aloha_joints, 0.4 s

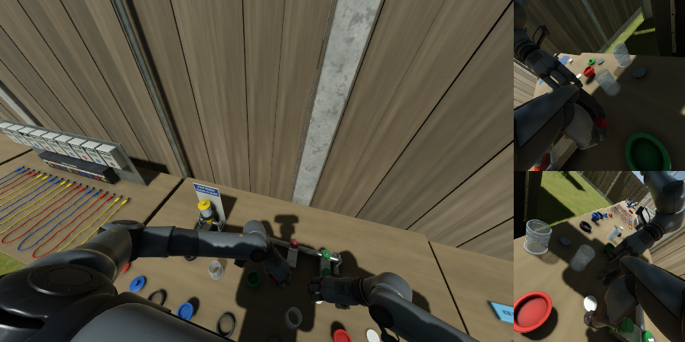R joints 9 72 -59 128 69 -37 -45, 309 -158 77, 1 0 -100, 1 100 0, 62, tips 17 7 123, 27 86 125, 6 86 124, -16 86 121. L joints 27 44 -71 112 69 -51 -49, 329 14 53, -2 0 -100, 32 95 -1, 16, tips 15 -31 123, 25 -63 125, 6 -65 125, -13 -57 121. Torso joints 835. Base. Camera 129 24 775, 70 21 -68, 29 -96 0
[0.479, 0.771, -1.237, 1.951, 1.198, -0.884, -0.860, 0.17, 0.015, -0.031, 0.123, 0.025, -0.063, 0.125, 0.006, -0.065, 0.125, -0.013, -0.057, 0.121, 0.164, 1.255, -1.031, 2.235, 1.201, -0.640, -0.784, 0.65, 0.017, 0.007, 0.123, 0.027, 0.086, 0.125, 0.006, 0.086, 0.124, -0.016, 0.086, 0.121, 0.835, 0.000, 0.000, 0.000]

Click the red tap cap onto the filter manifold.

[0.510, 0.694, -1.155, 1.934, 1.064, -0.890, -0.537, 0.02, 0.021, -0.060, 0.111, 0.023, -0.043, 0.118, 0.006, -0.053, 0.120, -0.014, -0.058, 0.121, 0.164, 1.255, -1.031, 2.235, 1.202, -0.640, -0.784, 0.65, 0.017, 0.007, 0.123, 0.027, 0.086, 0.125, 0.006, 0.086, 0.124, -0.016, 0.087, 0.121, 0.835, 0.000, 0.000, 0.000]
